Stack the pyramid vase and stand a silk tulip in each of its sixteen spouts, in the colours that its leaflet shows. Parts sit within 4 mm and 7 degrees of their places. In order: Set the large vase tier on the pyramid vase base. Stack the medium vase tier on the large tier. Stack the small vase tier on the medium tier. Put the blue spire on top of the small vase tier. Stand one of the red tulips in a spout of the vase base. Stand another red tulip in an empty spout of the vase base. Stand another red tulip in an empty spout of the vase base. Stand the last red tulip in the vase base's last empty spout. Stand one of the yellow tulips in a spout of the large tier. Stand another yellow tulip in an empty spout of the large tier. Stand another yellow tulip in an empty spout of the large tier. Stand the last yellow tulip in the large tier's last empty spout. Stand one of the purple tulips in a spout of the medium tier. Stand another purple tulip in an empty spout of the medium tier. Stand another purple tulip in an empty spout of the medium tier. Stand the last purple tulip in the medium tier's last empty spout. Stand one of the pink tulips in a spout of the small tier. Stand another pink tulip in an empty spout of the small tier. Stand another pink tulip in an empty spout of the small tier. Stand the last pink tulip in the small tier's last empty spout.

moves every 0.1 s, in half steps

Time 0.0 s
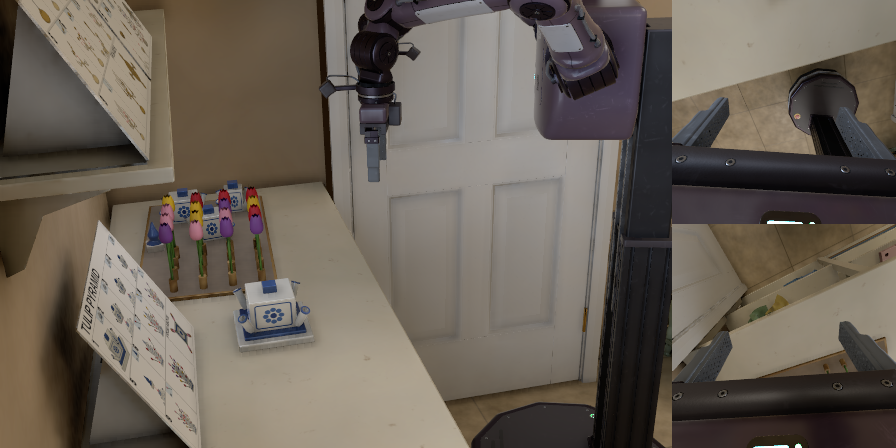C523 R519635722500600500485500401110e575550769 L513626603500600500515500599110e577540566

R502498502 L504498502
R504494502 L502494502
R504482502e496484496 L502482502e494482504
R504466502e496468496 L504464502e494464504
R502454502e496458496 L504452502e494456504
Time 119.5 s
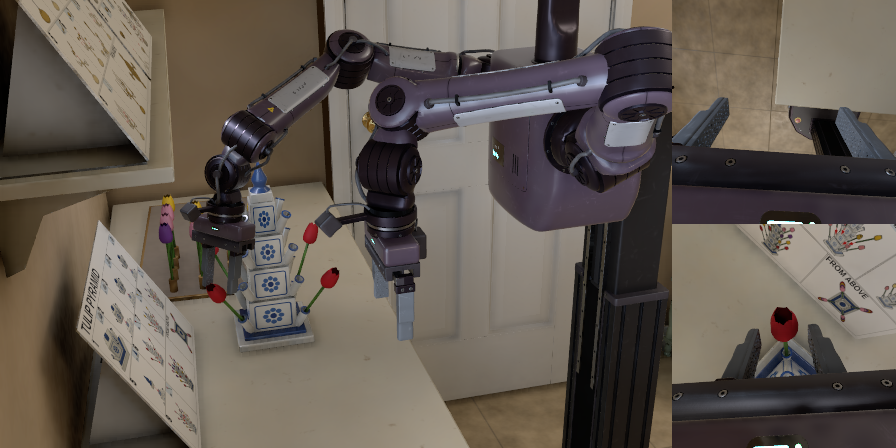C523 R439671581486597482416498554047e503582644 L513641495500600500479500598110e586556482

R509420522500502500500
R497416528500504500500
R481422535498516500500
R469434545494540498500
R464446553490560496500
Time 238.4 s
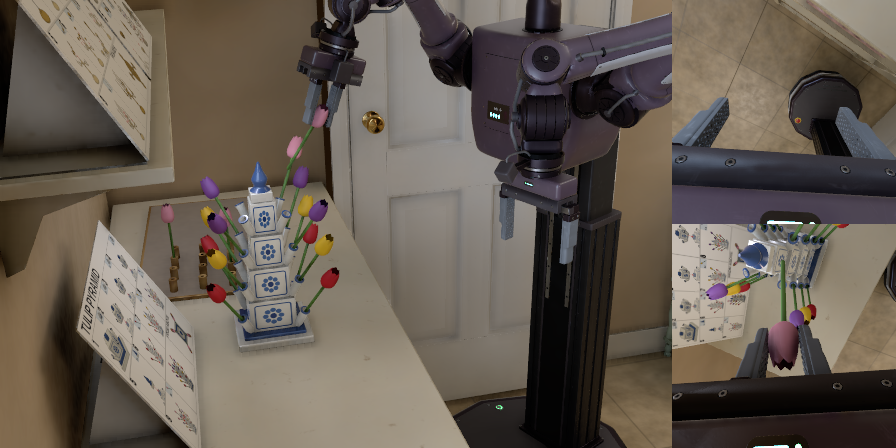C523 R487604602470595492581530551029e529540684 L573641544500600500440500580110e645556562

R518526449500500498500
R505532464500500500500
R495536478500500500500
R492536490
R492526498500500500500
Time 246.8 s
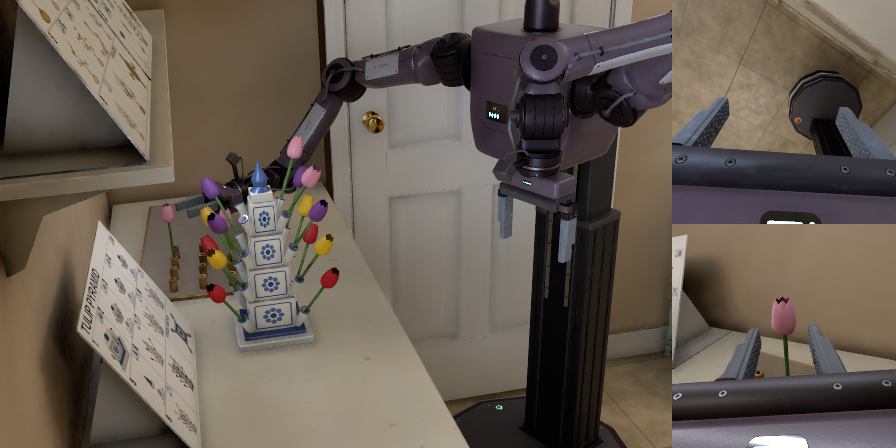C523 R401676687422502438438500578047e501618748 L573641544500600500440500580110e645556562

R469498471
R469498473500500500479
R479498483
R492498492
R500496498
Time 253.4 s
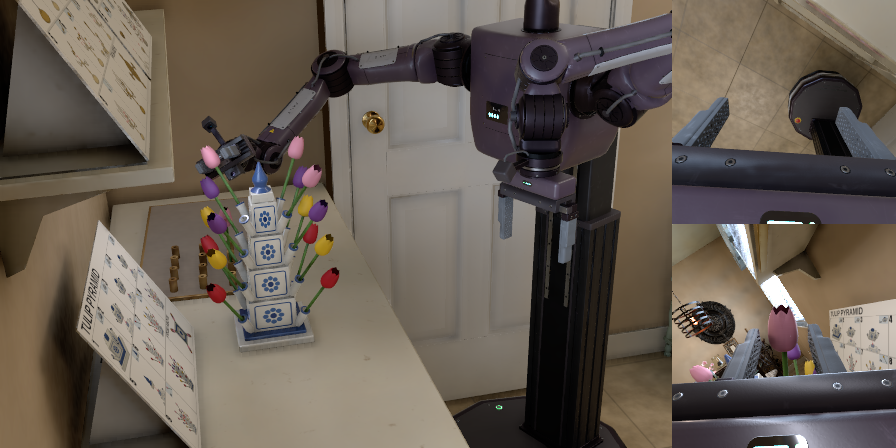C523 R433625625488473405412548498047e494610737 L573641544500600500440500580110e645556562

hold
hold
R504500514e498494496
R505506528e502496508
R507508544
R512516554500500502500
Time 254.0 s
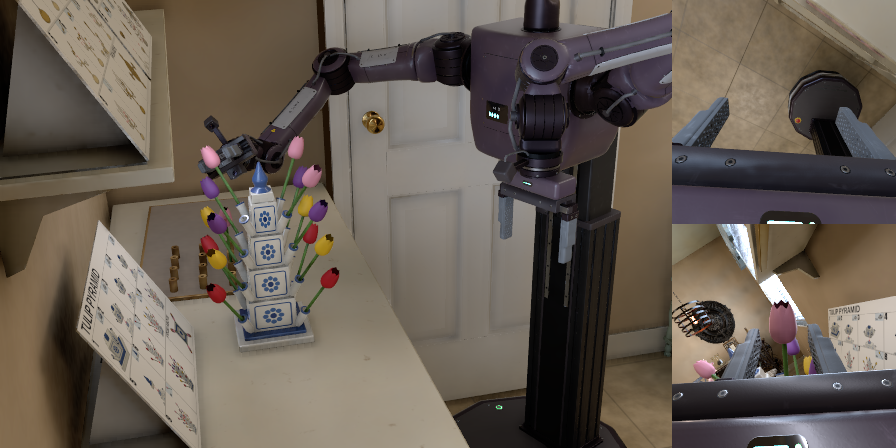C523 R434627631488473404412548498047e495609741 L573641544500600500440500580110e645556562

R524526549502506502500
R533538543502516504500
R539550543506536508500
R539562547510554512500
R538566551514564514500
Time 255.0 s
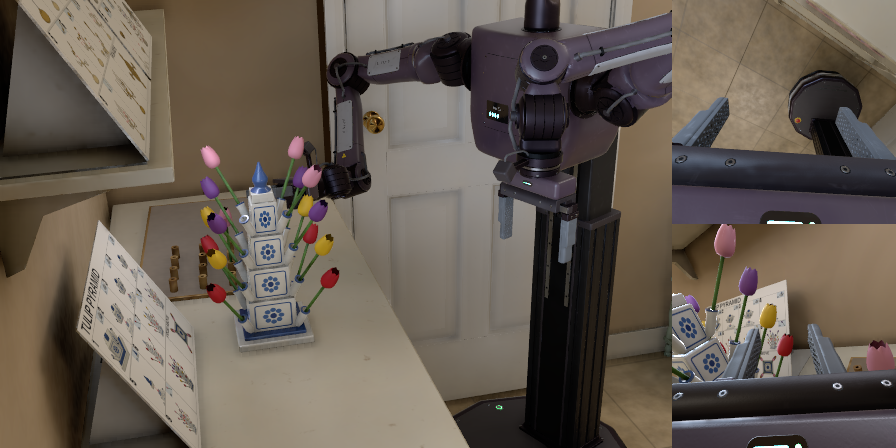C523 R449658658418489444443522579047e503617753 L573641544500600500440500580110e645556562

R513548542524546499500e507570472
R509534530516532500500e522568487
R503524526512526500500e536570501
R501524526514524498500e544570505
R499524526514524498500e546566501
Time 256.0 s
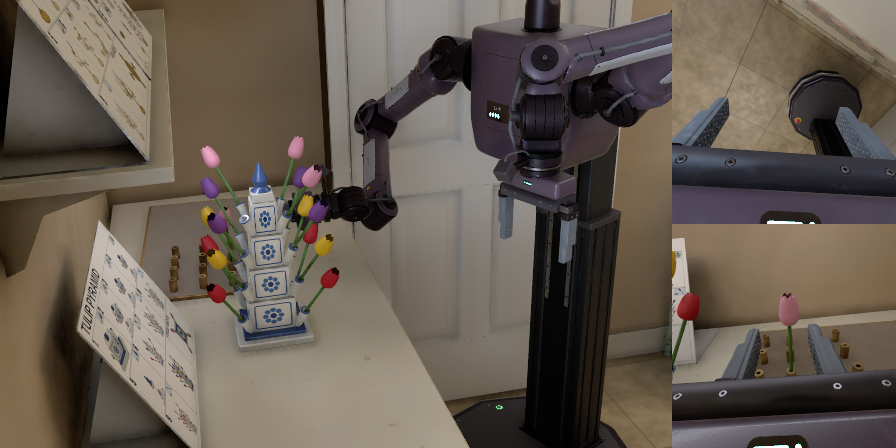C523 R446675674401502486486500599047e519645751 L573641544500600500440500580110e645556562

R470506505500500500500e504504500
R482502501
R494498500
R500496500
hold
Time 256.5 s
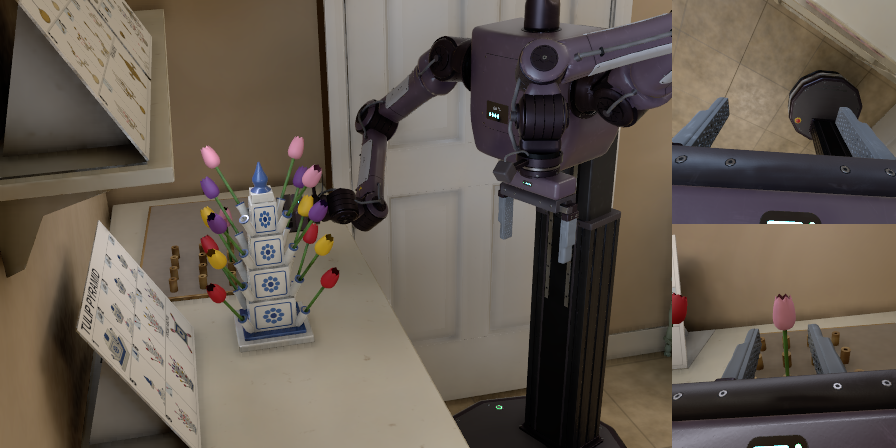C523 R441676674401502486486500599047e520646751 L573641544500600500440500580110e645556562

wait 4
R500500502
hold
hold
R486496498
R468496495
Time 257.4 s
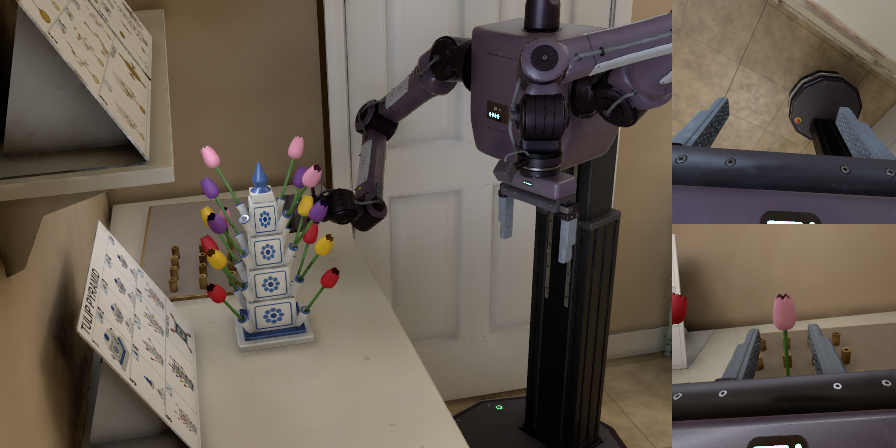C523 R440676674401502486486500599047e519646751 L573641544500600500440500580110e645556562

R452498493
R446500494500500500479
R460498495
R480498499
R494498500
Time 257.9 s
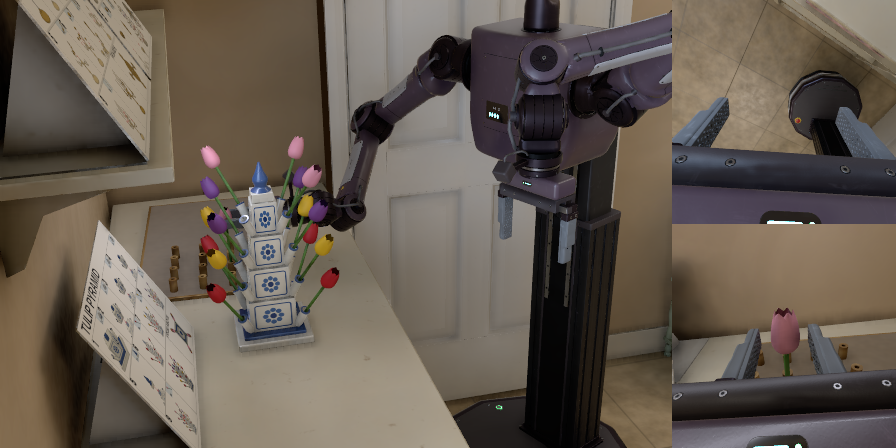C523 R428676672401502486486500599047e517646748 L573641544500600500440500580110e645556562

R500498502
hold
hold
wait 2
R502484502
R502464502
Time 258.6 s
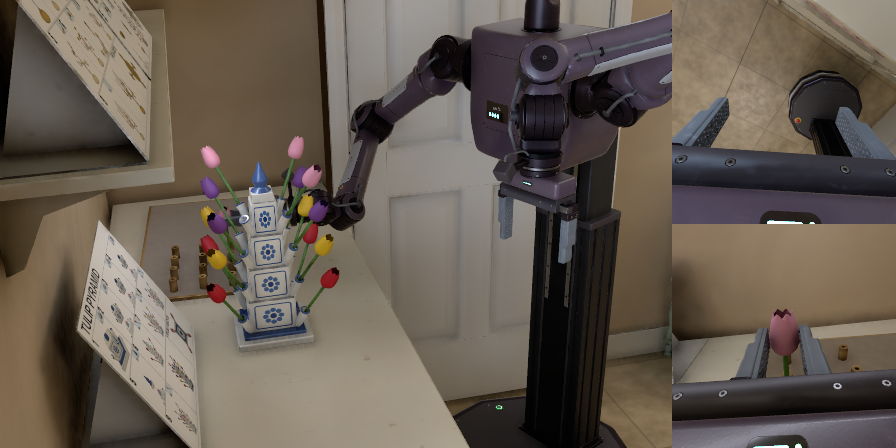C523 R428675672401502486486500599029e517645749 L573641544500600500440500580110e645556562

R502430502
R502402500
R506384494502502498500
R512374488506504496500
R515370484510504494500
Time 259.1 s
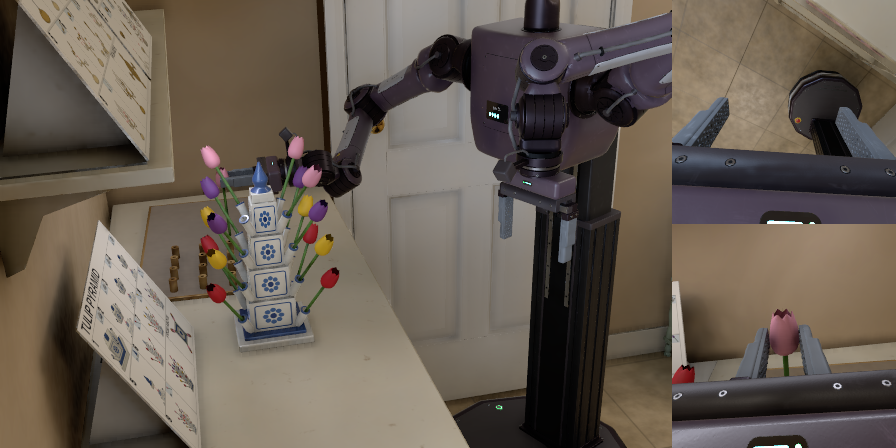C523 R429648671401504487487498599029e513635754 L573641544500600500440500580110e645556562

R517372479512504494500e474474487
R519382477512506494500e469486469
R521394477512506494500e462492451
R517418481510504494500e459478453
R514442486506504496500e457450463
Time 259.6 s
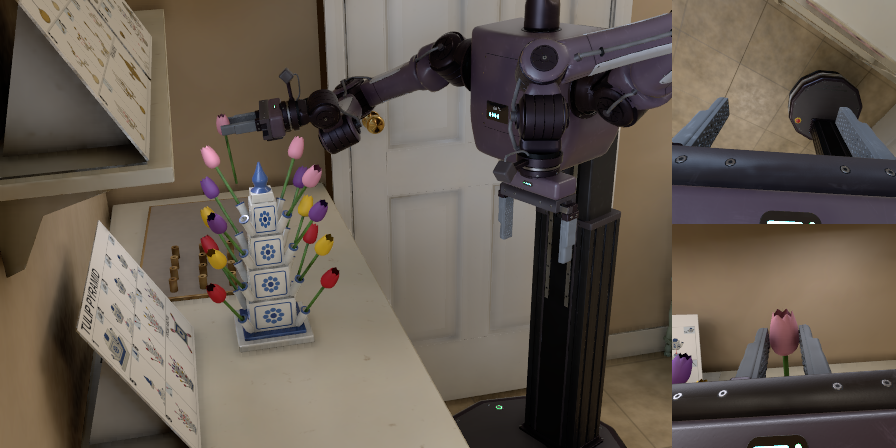C523 R434619665401512493491487599029e504629747 L573641544500600500440500580110e645556562

R512452490506504498500e461426475
R512454492506504498500e469420483
R512452492506504496500e478434491
R516452490506502496500
R518450487506502496500
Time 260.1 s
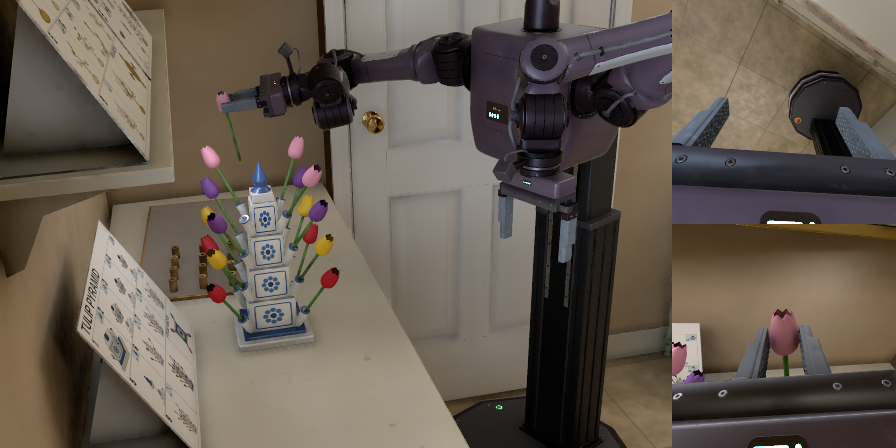C523 R436606662401515497494482598029e497610743 L573641544500600500440500580110e645556562

R517446483508504496500e491488482
R516450486508504496500e491500482
R512468492
R506484496
hold
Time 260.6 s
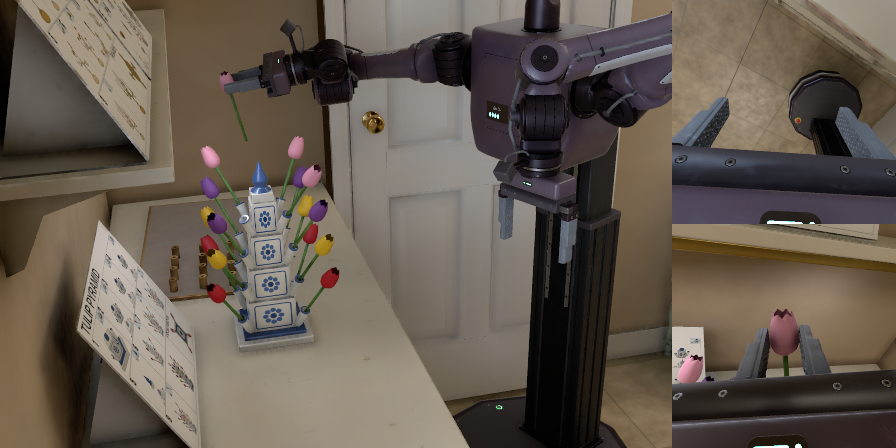C523 R439596659402519500495477597029e495608740 L573641544500600500440500580110e645556562

hold
hold
R502498500
R504492490
R503480470496498502500
R504466448492496504500e485506454
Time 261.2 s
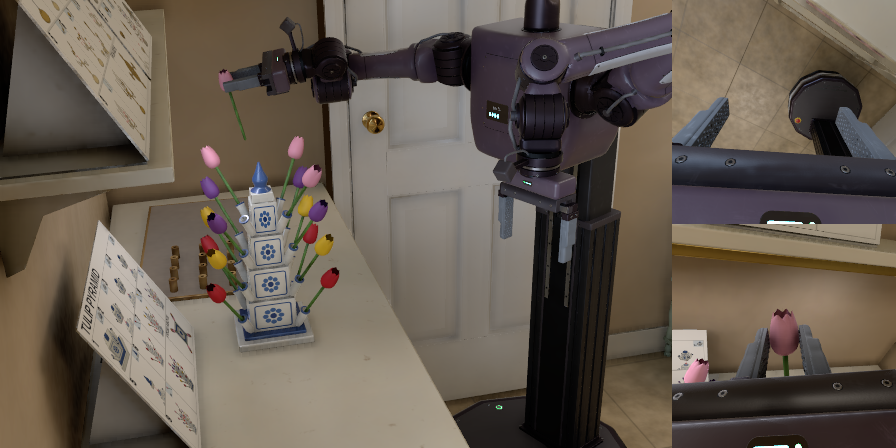C523 R439594656402518499495479598029e494607737 L573641544500600500440500580110e645556562

R508454428490496506500e482504439
R513444412488494508500e482498425
R521434401488492508500e483494414
R531428395486490508500e487488406
R539424393484488506500e495486400
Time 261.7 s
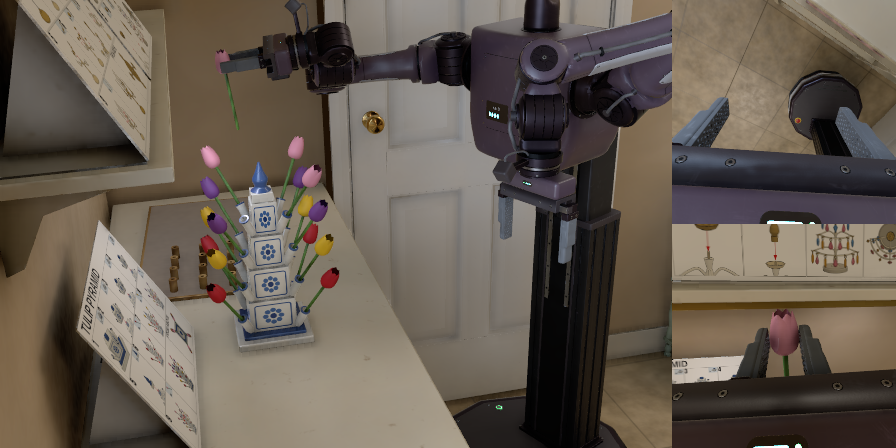C523 R442578631401511492491489599029e490605717 L573641544500600500440500580110e645556562

R547426395486488506500e501484402
R551430402488488506500e507480410
R553438412490488504500e513478416
R550448428490490502500e516480427
R542460447492492504500e512484448
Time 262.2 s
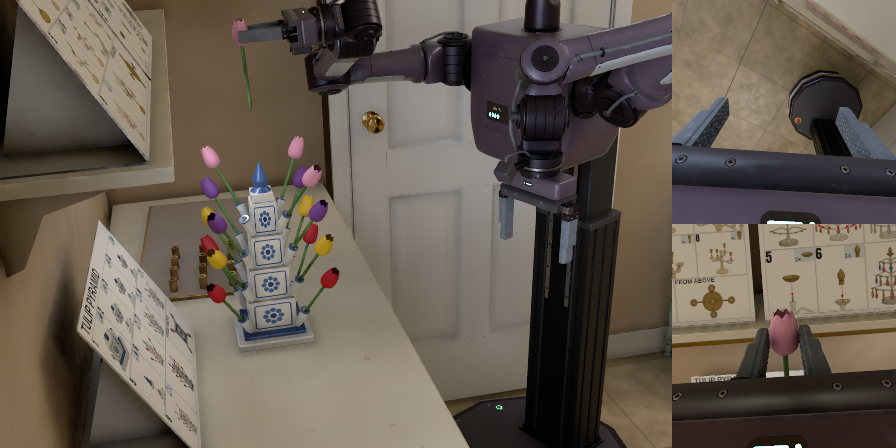C523 R456561604402505482482499598029e492599693 L573641544500600500440500580110e645556562

R531472465496494502500e509490460
R517484483498496500500e507496476
hold
R500498504
hold
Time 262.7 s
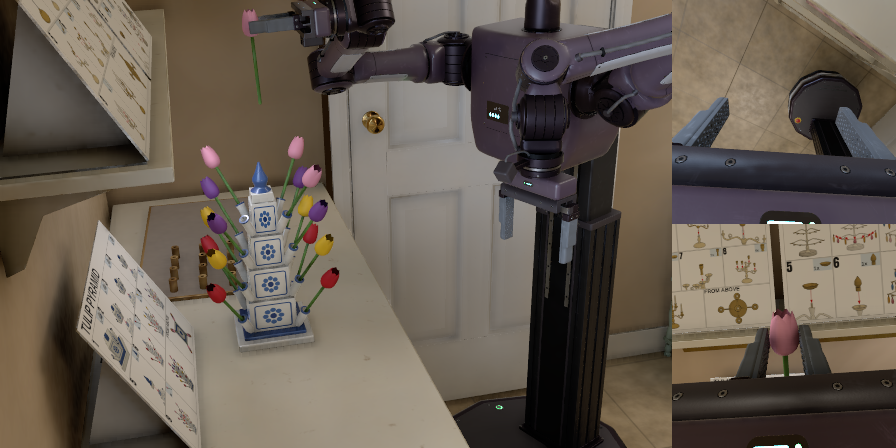C523 R460557599402504479479500598029e493597688 L573641544500600500440500580110e645556562

hold
hold
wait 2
R500500508
hold
hold
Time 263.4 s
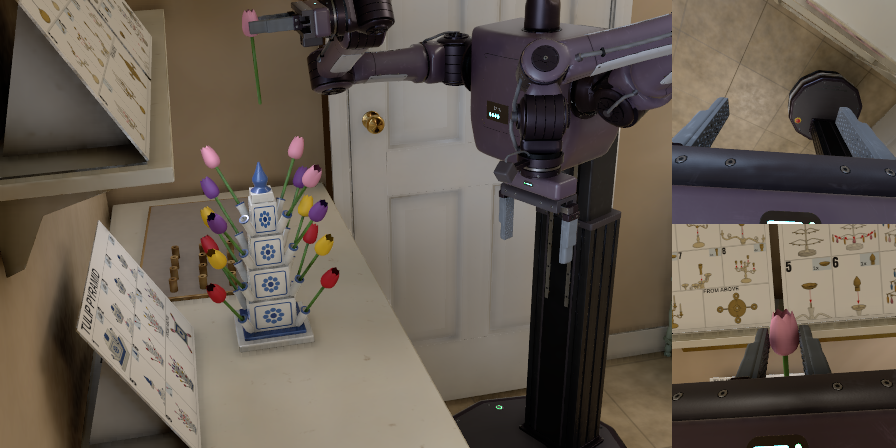C523 R460557599402504479479500598029e493597688 L573641544500600500440500580110e645556562

hold
hold
R500500500
R498510494504502500500
R495526480510506498500
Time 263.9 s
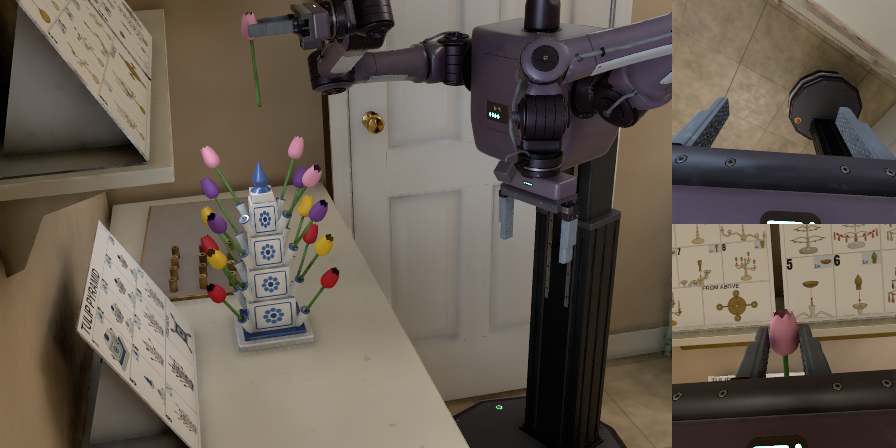C523 R459559597402505480480498598029e493597688 L573641544500600500440500580110e645556562

R493544466516510496500
R493562456522512493500
R499576452526514489500
R507584452530516487500e540518425 Le490500498
R515590454532516487500e550520424
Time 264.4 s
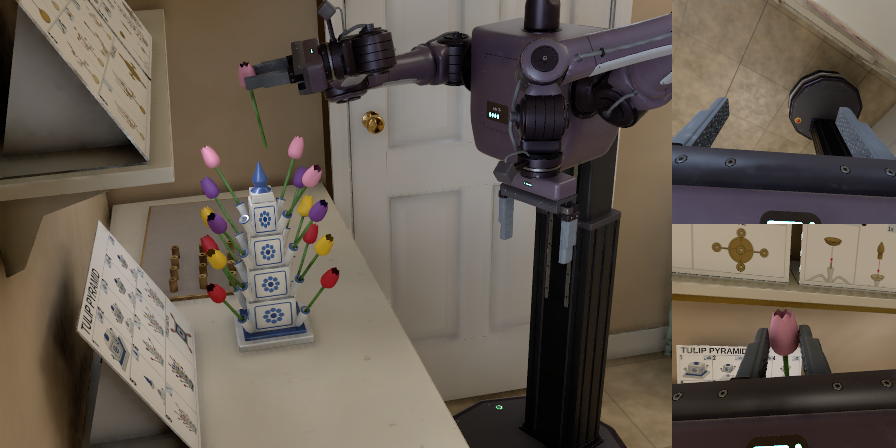C523 R459579584401516496492475597029e500598673 L573641544500600500440500580110e645556562

R523592459530514485500e554520426
R531588467528512485500e558518430
R537582475526508487500e556518440
R537572481522506487500e552514448
R534558487518506487500e547508459
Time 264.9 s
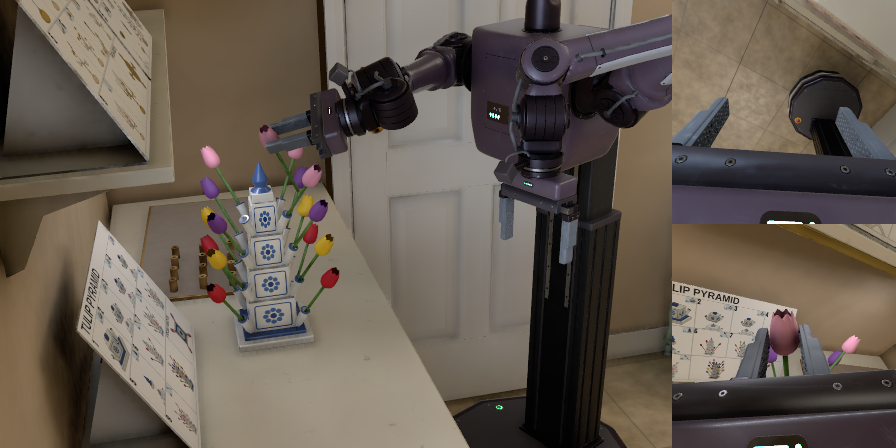C523 R468602575404527511497453588029e514604656 L573641544500600500440500580110e645556562

R528542493514504492500e537502469
R518524497508502496500
R506508502
hold
R500498506
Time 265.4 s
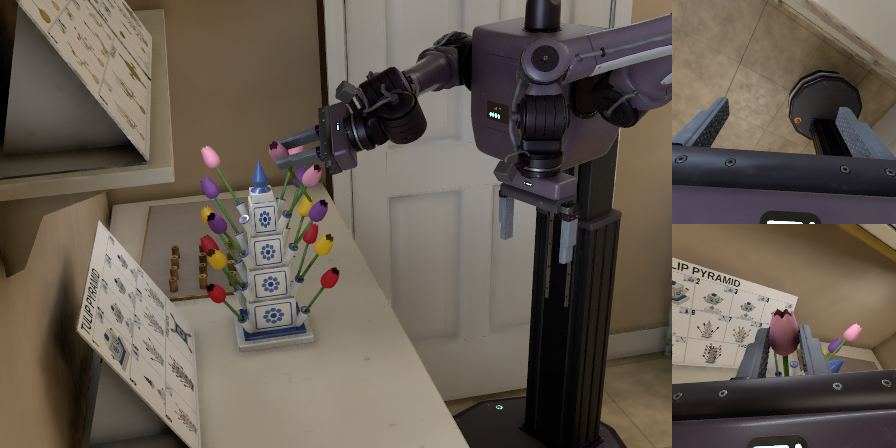C523 R470607573406530514497449586029e519605652 L573641544500600500440500580110e645556562

hold
hold
hold
R488500508500498500500
R472504511502498502500
R452510515
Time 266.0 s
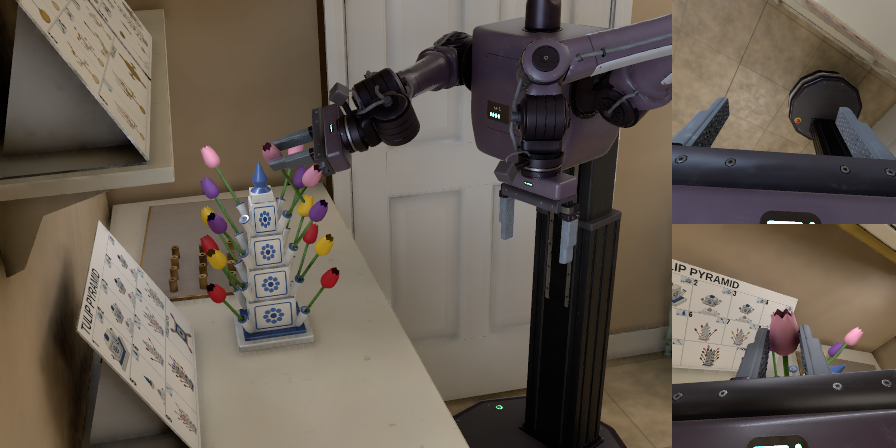C523 R466608574405529513496448585029e518605653 L573641544500600500440500580110e645556562

R441512518
R437514520498498500500
R437516520
R437516520
R439512518
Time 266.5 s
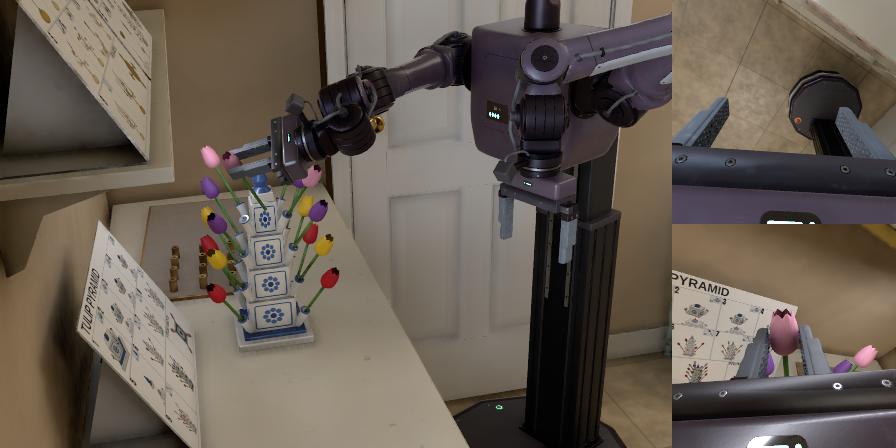C523 R448612578405529513496448585029e513603658 L573641544500600500440500580110e645556562

R443510518
R448512516
R466508513
R482502509
R494500506
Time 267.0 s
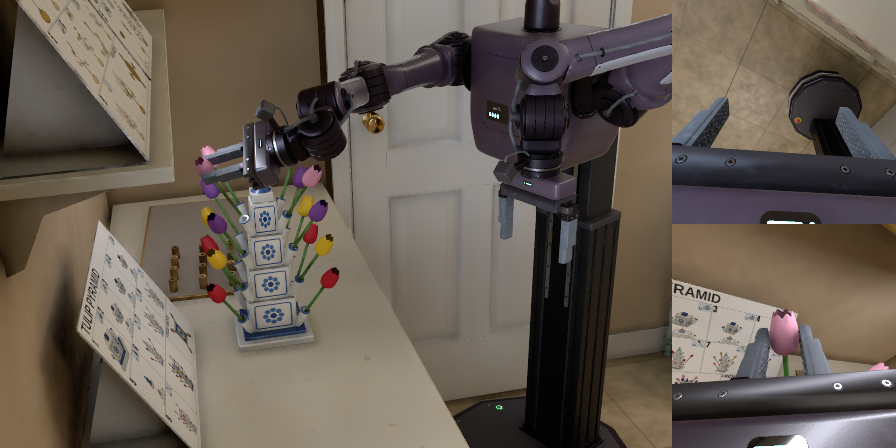C523 R437615580405529513496448586029e511600659 L573641544500600500440500580110e645556562

hold
hold
hold
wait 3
R502498508
hold
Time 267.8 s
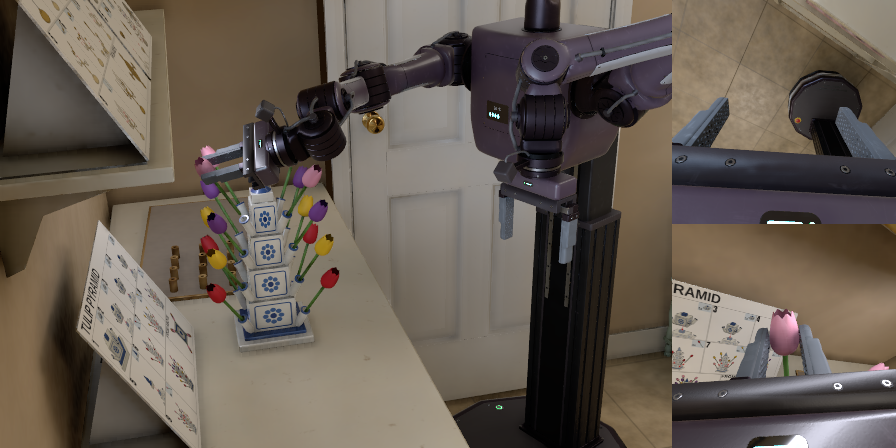C523 R438615580405529513496448585029e511601660 L573641544500600500440500580110e645556562

R502500506
hold
hold
R506508510
R510520516
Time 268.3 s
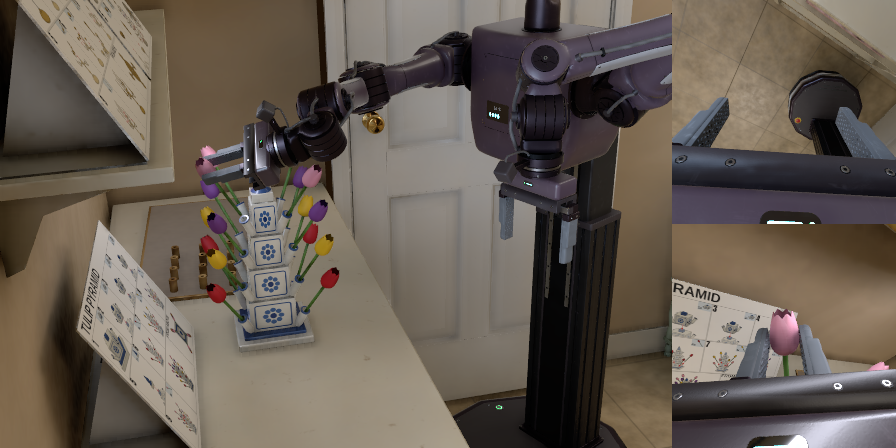C523 R438616581405529513496448585029e510601660 L573641544500600500440500580110e645556562

R511526520
R511528522
R513528522
R513528520
R508522516
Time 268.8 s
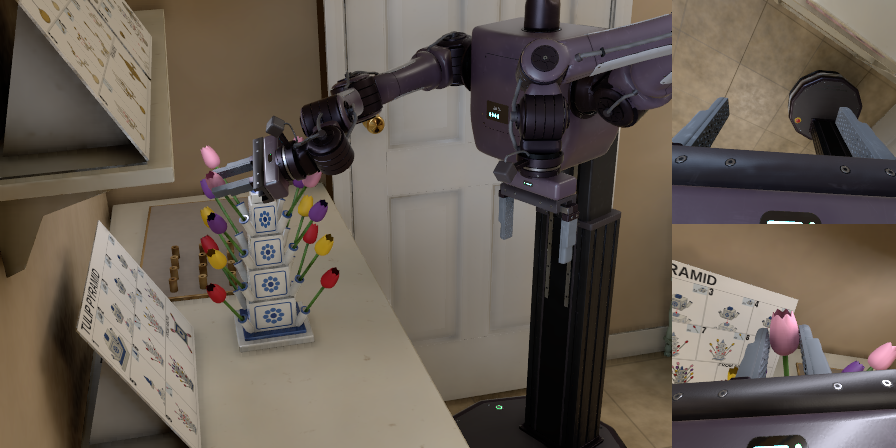C523 R441624585405529512496448586029e506608665 L573641544500600500440500580110e645556562

R506514512
R504506508
R502504506502500500500
hold
hold
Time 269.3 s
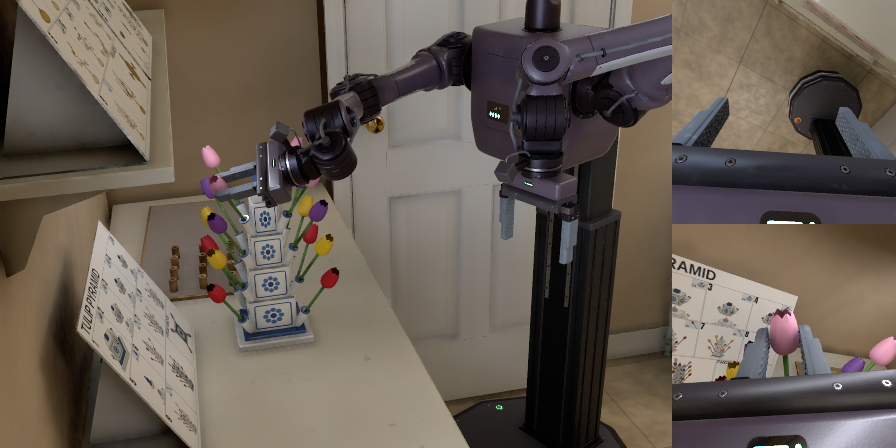C523 R442625586405528512496448585029e506609666 L573641544500600500440500580110e645556562

R500498506500500500500
hold
hold
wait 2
R502498504500500500518
hold
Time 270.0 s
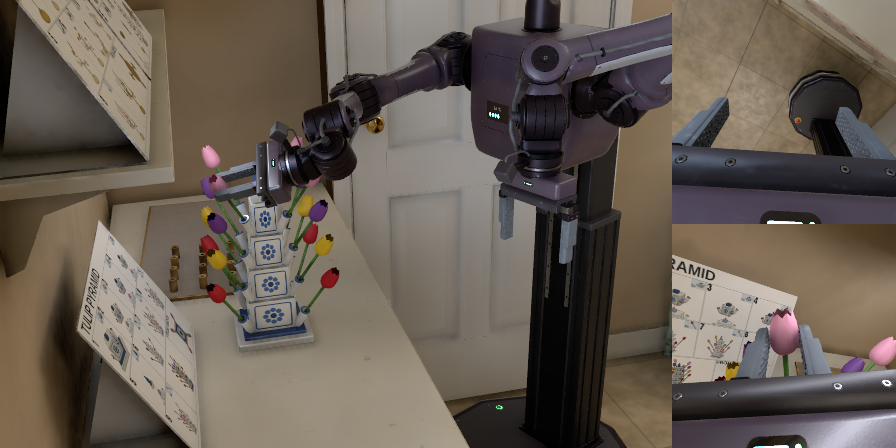C523 R442625586405527512496448585029e506609666 L573641544500600500440500580110e645556562

hold
hold
hold
hold
R506498504
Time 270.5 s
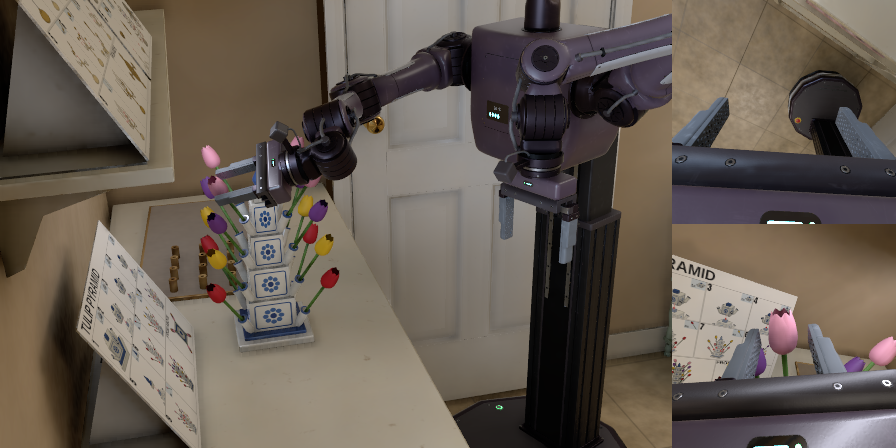C523 R442625586405528513496448585047e506609666 L573641544500600500440500580110e645556562

R518498503500500498500
R530494503
R542488501
R542482499
R526478499498502498500
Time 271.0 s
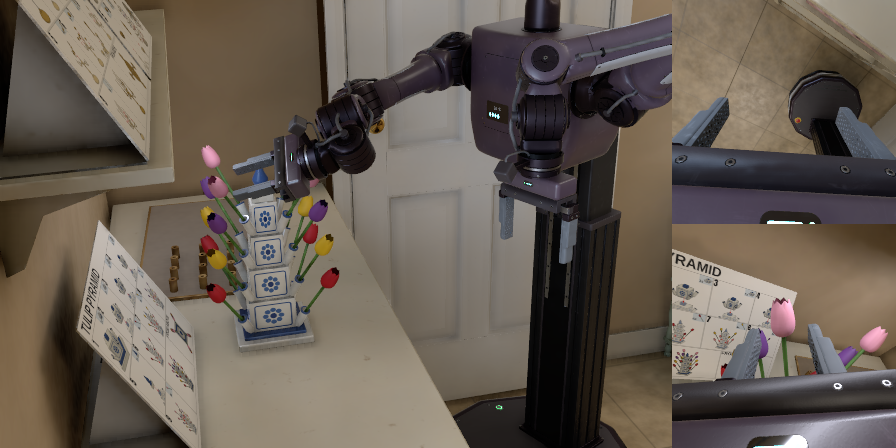C523 R450622585405529512495448585047e507612665 L573641544500600500440500580110e645556562

R504470502496502498500
R478456509492500498500
R457442521488500496500
R437430542486500494500
R430428560486500494540
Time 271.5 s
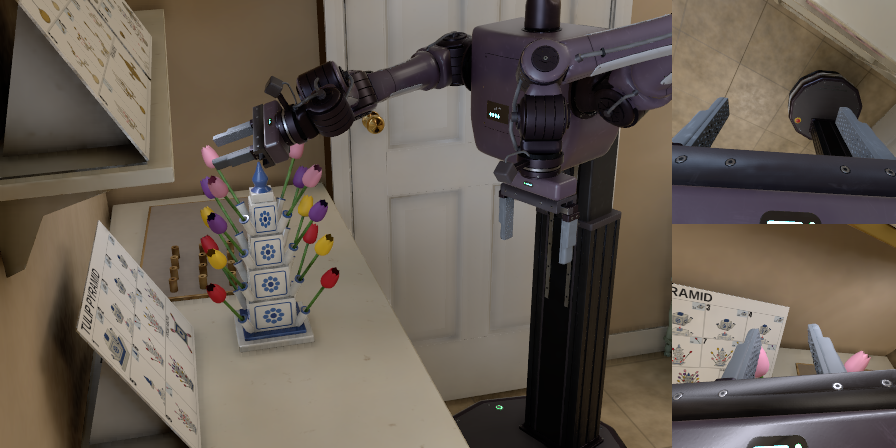C523 R440608590406533510494457590047e504607668 L573641544500600500440500580110e645556562

R430436580488500494540
R437450594490500494540
R445466608492500496540
R454480615494500498540
R462498621
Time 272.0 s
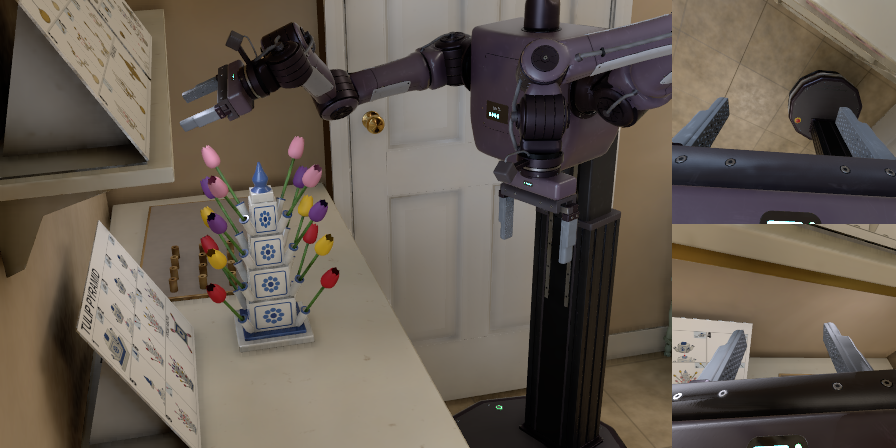C523 R424597618408537507492465593085e494610687 L573641544500600500440500580110e645556562

R470514623
R478530621504500502500
R484546619508500504500
R487560612510502504500
R491570606510502504500
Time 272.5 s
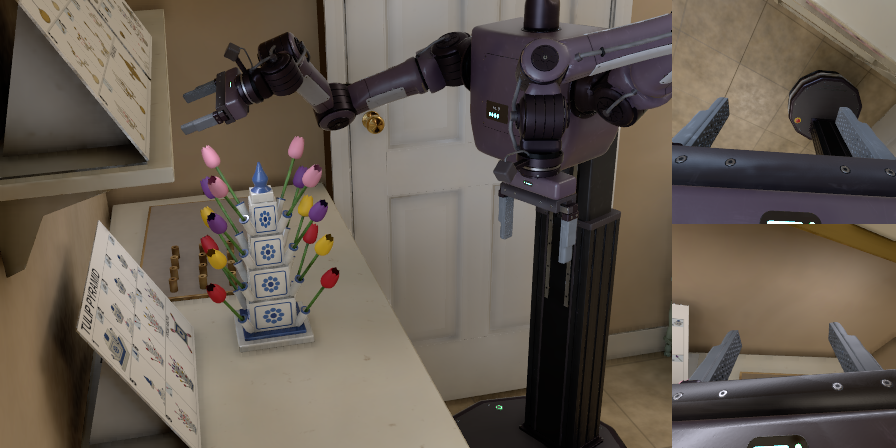C523 R418609650406534509494459591089e493624713 L573641544500600500440500580110e645556562

R493580596512502504500
R495584586514500506500
R494576572512500506500
R494564560510500504500
R493544548506500502500
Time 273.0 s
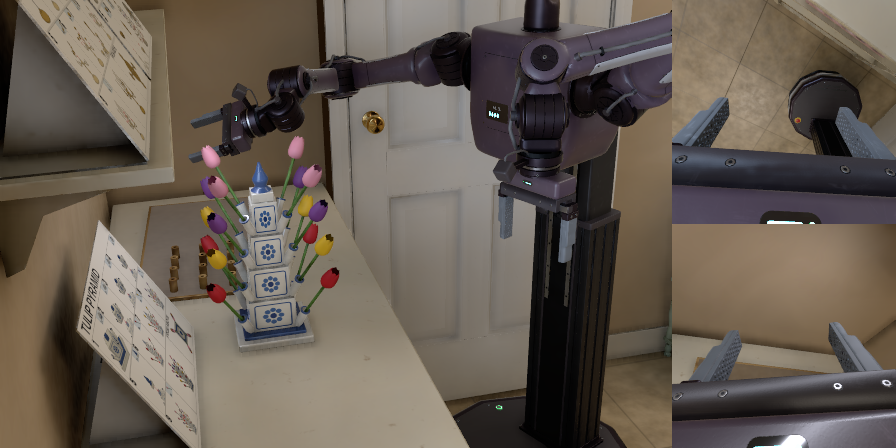C523 R416630671405529513496449586089e497615743 L573641544500600500440500580110e645556562

R493526538504500500500
R495512526
R498504516
hold
hold
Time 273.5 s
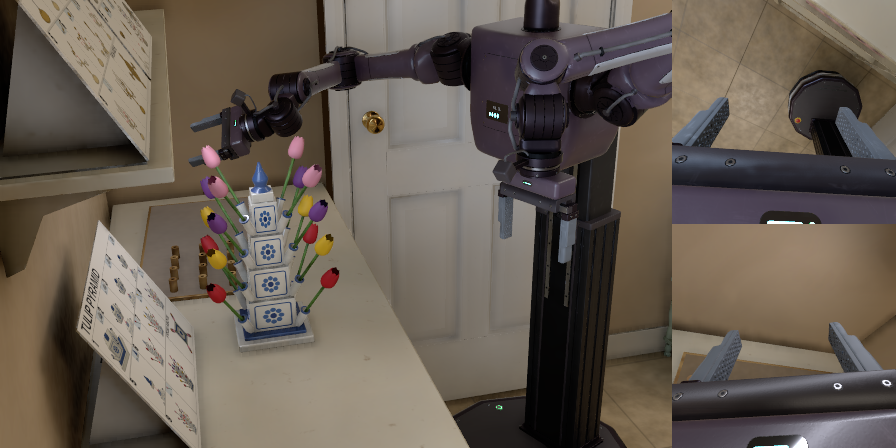C523 R414633676405529513496448585089e500611749 L573641544500600500440500580110e645556562

R502496500
hold
R502496500
R504496496
R504496496
hold
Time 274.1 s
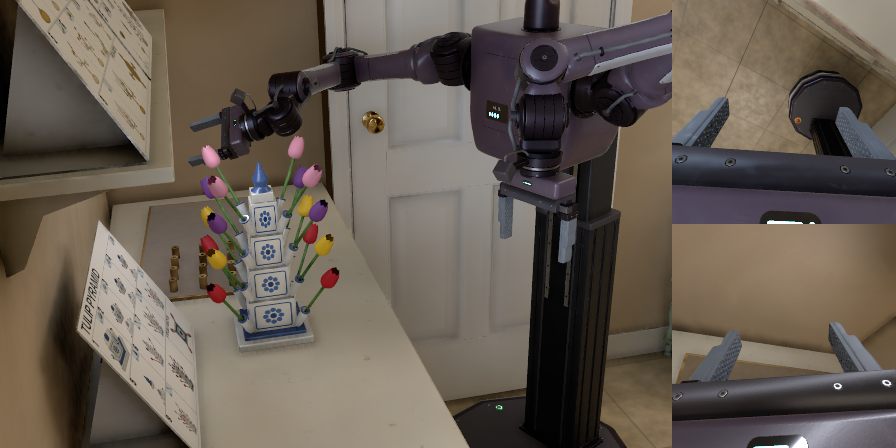C523 R414632675405529513496448585089e499611748 L573641544500600500440500580110e645556562

hold
hold
hold
hold
hold
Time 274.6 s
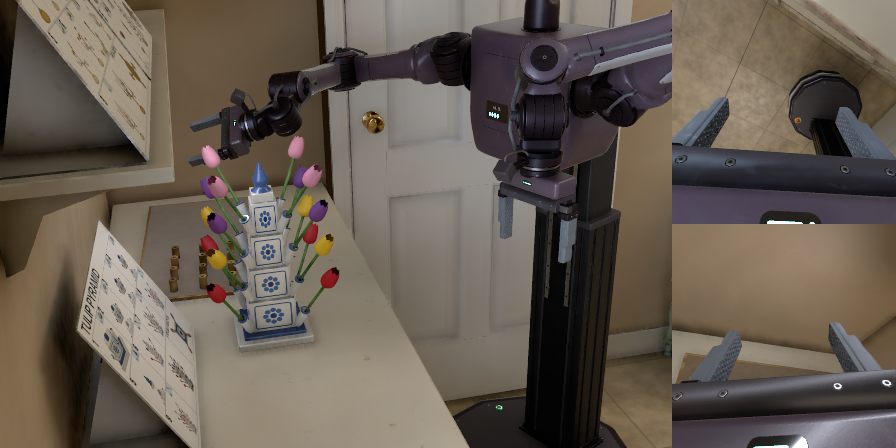C523 R414632675405529513496448585089e499611748 L573641544500600500440500580110e645556562

hold
hold
hold
hold
hold
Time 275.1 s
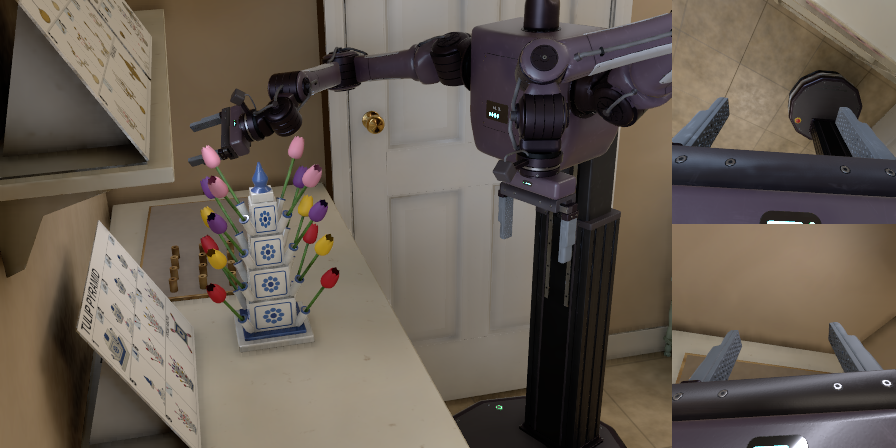C523 R414632675405529513496448585089e499611748 L573641544500600500440500580110e645556562

done
